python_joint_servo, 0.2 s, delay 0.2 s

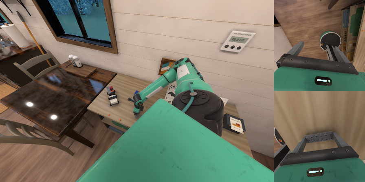R joints 61 64 -112 111 -126 53 40, 385 -362 23, 0 -1 -100, 37 -93 1, 95. L joints 143 78 -122 129 111 -100 50, 391 373 500, 0 0 -100, 0 -100 0, 110. Torso joints 771. Base. Head -46 49. Camera 109 -56 797, 46 -47 -75, -72 -70 0
right.servo_j([1.056, 1.122, -1.952, 1.929, -2.193, 0.918, 0.696])
right.gripper.move(0.095)
left.servo_j([2.503, 1.363, -2.133, 2.251, 1.929, -1.737, 0.867])
left.gripper.move(0.110)
torso.move(0.771)
base.move(0.000, 0.000, 0.000)
head.move(-0.800, 0.848)

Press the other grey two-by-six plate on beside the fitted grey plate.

right.servo_j([1.204, 1.078, -1.876, 1.863, -1.970, 1.043, 0.370])
right.gripper.move(0.082)
left.servo_j([2.501, 1.362, -2.133, 2.250, 1.929, -1.736, 0.867])
